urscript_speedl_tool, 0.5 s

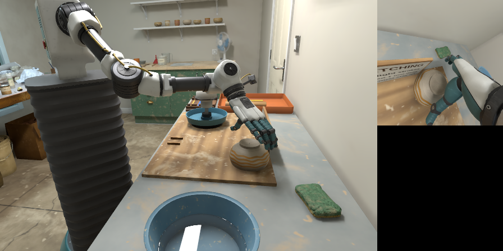R 182 321 680, -1 100 -1, 55 0 -83, 96, tips 15 -36 106, 21 130 107, 4 130 108, -13 131 104, -31 125 83. Base. Camera 412, -2 36 93, 100 5 0

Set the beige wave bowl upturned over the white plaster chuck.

speedl(in_tool([0.001, 0.000, 0.088, 0.00, 0.00, 0.00]), a=5)
rq_move(0)
set_thumb([0.000, 0.000, 0.000])
set_index([0.000, 0.000, 0.000])
set_middle([0.000, 0.000, 0.000])
set_ring([0.000, 0.000, 0.000])
set_little([0.000, 0.000, 0.000])
set_base([0.000, 0.000, 0.000])
